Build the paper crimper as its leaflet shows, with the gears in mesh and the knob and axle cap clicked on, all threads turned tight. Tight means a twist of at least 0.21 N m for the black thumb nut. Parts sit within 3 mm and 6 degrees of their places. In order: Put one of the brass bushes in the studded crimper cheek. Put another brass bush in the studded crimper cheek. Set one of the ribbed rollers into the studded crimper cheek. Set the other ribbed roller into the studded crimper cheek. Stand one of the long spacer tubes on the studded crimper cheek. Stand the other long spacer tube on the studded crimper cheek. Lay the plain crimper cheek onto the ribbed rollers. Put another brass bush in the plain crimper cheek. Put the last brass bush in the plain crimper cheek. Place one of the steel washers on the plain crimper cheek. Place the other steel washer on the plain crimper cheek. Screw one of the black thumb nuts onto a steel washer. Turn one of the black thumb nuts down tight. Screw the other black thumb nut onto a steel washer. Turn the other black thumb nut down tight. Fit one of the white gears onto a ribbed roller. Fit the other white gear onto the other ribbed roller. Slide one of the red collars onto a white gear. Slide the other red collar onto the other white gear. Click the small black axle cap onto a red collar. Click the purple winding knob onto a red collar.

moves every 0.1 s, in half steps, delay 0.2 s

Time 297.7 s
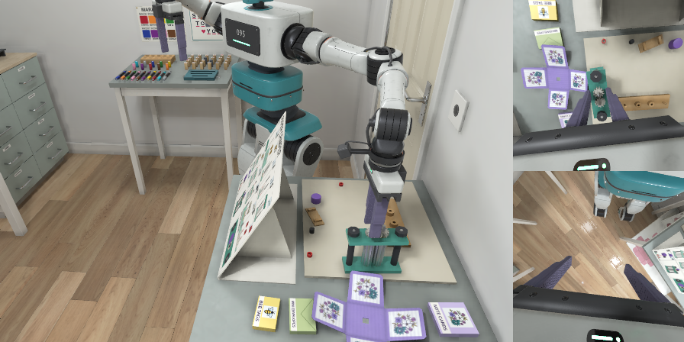C533 R424596583501600500560499420128e400543653 L561648419499600500501500600037e581582492

L502500595502500501489e554598553
L503516606e551588563
L505526612e554560571
L503532611e550544574
L503536611503500499500e542544577
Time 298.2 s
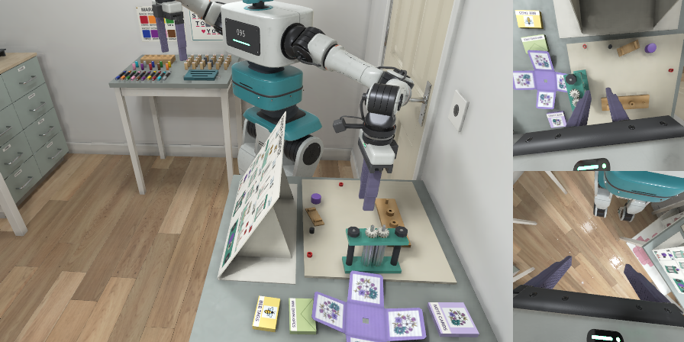C533 R425596583501600500560499420128e400543653 L561648440499600499502501600037e595604508

L502540608
L502544608
L502546608
L500548607
L501548606
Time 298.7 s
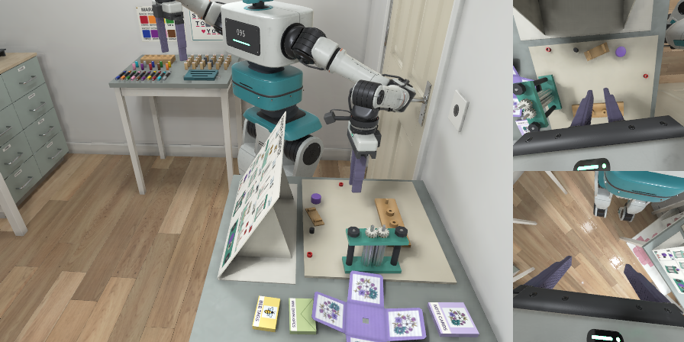C533 R425596583501600500560500420128e400543653 L562658469500600498502502600026e604617530

L502550604
L502552599
L500550589
L500540567e491518576
L499528542e489518550
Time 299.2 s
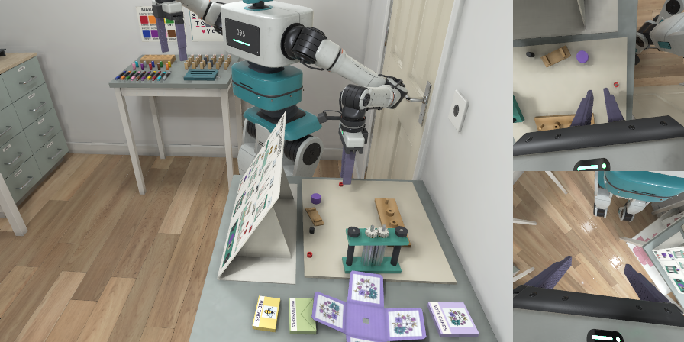C533 R425596583501600500560500420128e400543653 L562671497500600499502501600026e606623558

L498518521e492508525
L501510507e497500510
L501504503
hold
hold
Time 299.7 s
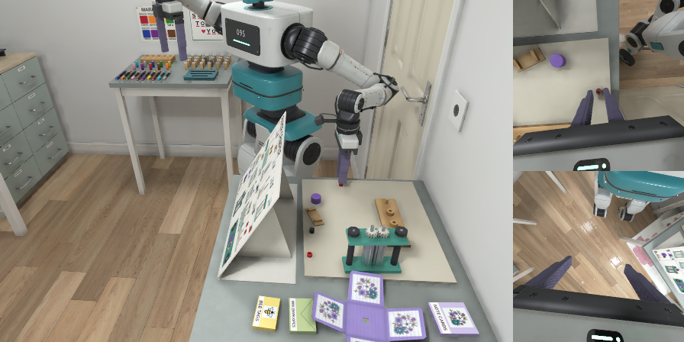C533 R425596583501600500560499420128e400543653 L562677505500600500502500600026e605625565

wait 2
L500508500
L500518500
L500522500
L500522500
L500514500
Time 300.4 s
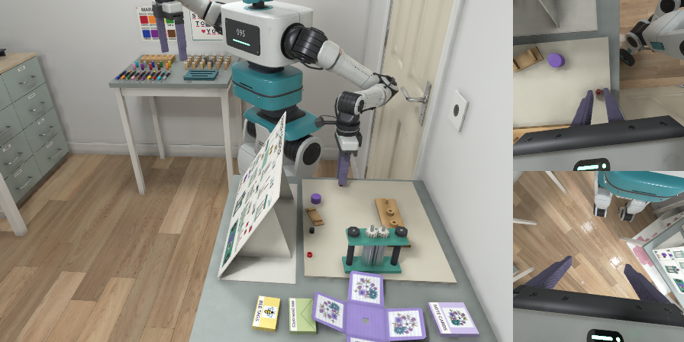C533 R425596583501600500560499420128e400543653 L562679505500600500502500600026e604625566

L500506500
L500502500
hold
hold
L500500500500500500483
